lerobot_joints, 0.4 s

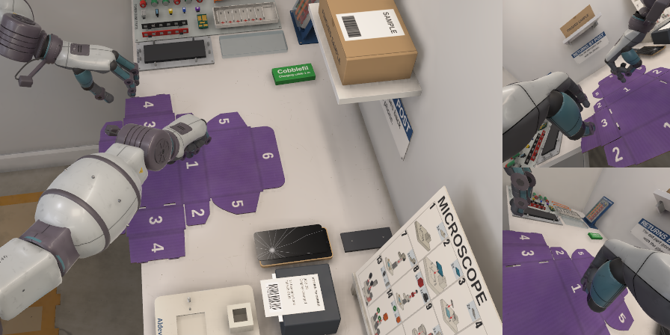R joints 125 30 -101 86 81 -35 21, 879 51 59, 7 15 -99, 72 67 15, 0, tips 30 54 100, 26 59 153, 8 55 93. L joints 87 58 -53 130 29 -78 62, 729 210 124, 33 -1 -94, -94 0 -33, 37, tips 22 -29 153, 30 -87 154, 6 -86 154. Torso joints 328. Base. Camera 893 -789 1132, 9 59 -81, 99 -15 0
{"right_j1.pos": 125.4, "right_j2.pos": 29.5, "right_j3.pos": -101.3, "right_j4.pos": 86.0, "right_j5.pos": 80.9, "right_j6.pos": -34.7, "right_j7.pos": 20.7, "right_grip.pos": 0, "right_thumb_x.pos": 30.2, "right_thumb_y.pos": 54.3, "right_thumb_z.pos": 99.9, "right_index_x.pos": 25.9, "right_index_y.pos": 59.3, "right_index_z.pos": 153.5, "right_middle_x.pos": 8.2, "right_middle_y.pos": 54.5, "right_middle_z.pos": 93.2, "left_j1.pos": 87.1, "left_j2.pos": 57.7, "left_j3.pos": -52.6, "left_j4.pos": 129.5, "left_j5.pos": 28.7, "left_j6.pos": -77.9, "left_j7.pos": 62.1, "left_grip.pos": 31, "left_thumb_x.pos": 21.6, "left_thumb_y.pos": -28.7, "left_thumb_z.pos": 153.2, "left_index_x.pos": 29.6, "left_index_y.pos": -86.7, "left_index_z.pos": 154.4, "left_middle_x.pos": 5.9, "left_middle_y.pos": -86.3, "left_middle_z.pos": 154.2, "t1.pos": 327.7, "forward.pos": 0.0, "left.pos": 0.0, "turn_left.pos": 0.0}

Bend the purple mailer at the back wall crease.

{"right_j1.pos": 114.3, "right_j2.pos": 27.3, "right_j3.pos": -85.7, "right_j4.pos": 75.7, "right_j5.pos": 104.9, "right_j6.pos": -43.7, "right_j7.pos": -27.6, "right_grip.pos": 0, "right_thumb_x.pos": 30.2, "right_thumb_y.pos": 54.5, "right_thumb_z.pos": 99.4, "right_index_x.pos": 25.8, "right_index_y.pos": 59.6, "right_index_z.pos": 153.7, "right_middle_x.pos": 8.2, "right_middle_y.pos": 54.2, "right_middle_z.pos": 93.6, "left_j1.pos": 79.8, "left_j2.pos": 52.7, "left_j3.pos": -58.6, "left_j4.pos": 138.6, "left_j5.pos": 4.9, "left_j6.pos": -83.3, "left_j7.pos": 71.3, "left_grip.pos": 32, "left_thumb_x.pos": 21.7, "left_thumb_y.pos": -28.9, "left_thumb_z.pos": 153.2, "left_index_x.pos": 29.6, "left_index_y.pos": -86.7, "left_index_z.pos": 154.4, "left_middle_x.pos": 6.0, "left_middle_y.pos": -86.2, "left_middle_z.pos": 154.2, "t1.pos": 327.1, "forward.pos": 0.0, "left.pos": 0.0, "turn_left.pos": 0.0}
